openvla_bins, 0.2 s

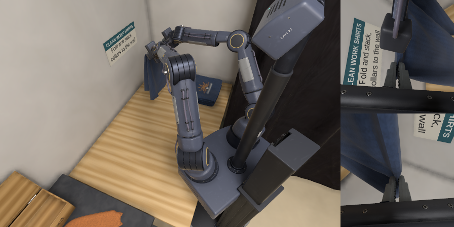R -36 -470 1171, -39 -22 89, -53 -74 -41, 6. L -118 -355 1072, -36 -24 90, 53 74 42, 5. Base. Camera 980, -5 -67 -74

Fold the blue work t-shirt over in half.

140 112 142 129 122 128 2 143 113 141 129 123 128 0 128 128 128
